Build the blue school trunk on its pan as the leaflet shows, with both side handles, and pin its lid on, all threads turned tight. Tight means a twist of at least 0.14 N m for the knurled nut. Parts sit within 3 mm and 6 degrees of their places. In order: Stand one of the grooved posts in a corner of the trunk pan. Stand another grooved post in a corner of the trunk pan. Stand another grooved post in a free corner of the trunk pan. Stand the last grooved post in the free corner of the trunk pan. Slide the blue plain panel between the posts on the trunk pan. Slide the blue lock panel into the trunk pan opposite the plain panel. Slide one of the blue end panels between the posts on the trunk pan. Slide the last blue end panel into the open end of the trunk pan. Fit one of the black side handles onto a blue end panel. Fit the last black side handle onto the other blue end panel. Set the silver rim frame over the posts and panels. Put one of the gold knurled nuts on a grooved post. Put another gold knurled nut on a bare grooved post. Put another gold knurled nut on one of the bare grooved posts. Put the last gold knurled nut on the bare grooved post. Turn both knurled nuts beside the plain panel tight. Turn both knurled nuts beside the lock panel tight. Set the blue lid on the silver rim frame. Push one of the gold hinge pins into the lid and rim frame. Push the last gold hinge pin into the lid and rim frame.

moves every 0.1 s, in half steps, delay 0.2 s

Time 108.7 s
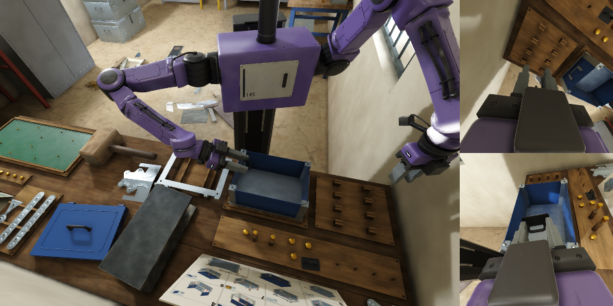C552 R510653359590542492492500400038e397608414 L614634331500600500400500491029e597543405

hold
B500500495
B500500481
B500500462
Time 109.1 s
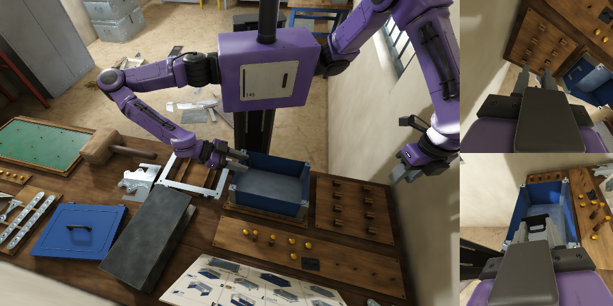C552 R510653360590542493492500400038e397608414 L614635331500600500400500491029e597543405

R496500501 L496500499 B500500449
L494498500 B500500447
B500500456
B500500473
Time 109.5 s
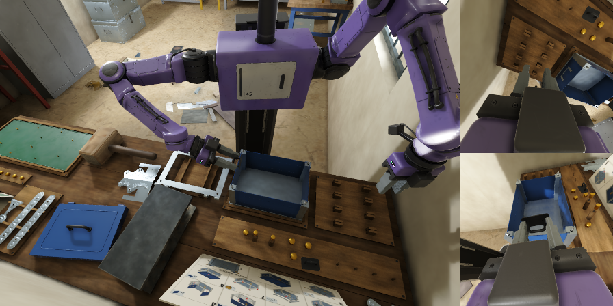C552 R500653362589542483481500402038e393608426 L599635322500600500400500502029e592543399

hold
R506500498 L506502500
hold
hold
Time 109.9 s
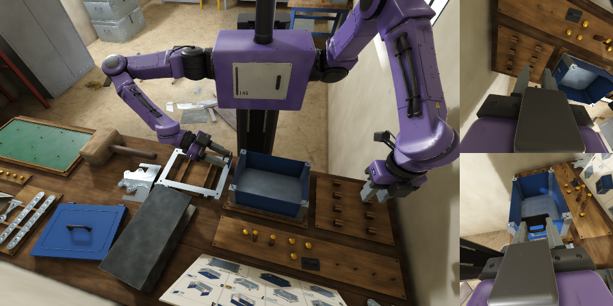C552 R493653365588542477474500403038e391608438 L590634318500600500400500509029e586543393

hold
hold
hold
hold
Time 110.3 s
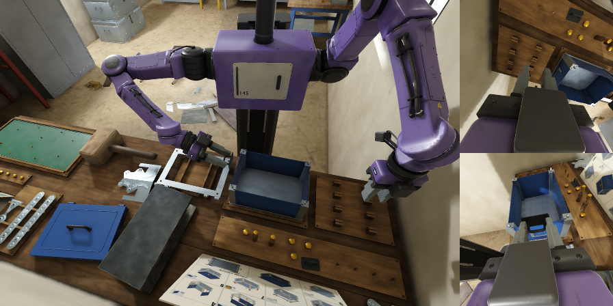C552 R494653364588542477475500403038e392608438 L590635318500600500400500509029e587543393

R502538499
R504570499
R504572501
R502546499
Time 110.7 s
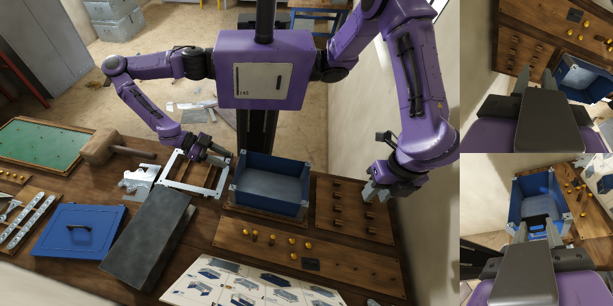C552 R494655364588542477475500403038e392608437 L591635318500600500400500509029e587543394

hold
hold
hold
hold
